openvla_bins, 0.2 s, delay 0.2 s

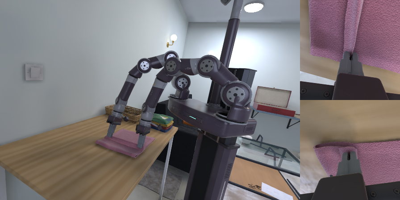R -256 222 918, -31 95 -9, 33 19 92, 4. L -56 265 843, -21 98 5, 37 3 93, 4. Base. Camera 463, 14 -97 -19

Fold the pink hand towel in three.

128 128 128 126 127 128 10 129 128 129 127 128 127 11 128 128 128
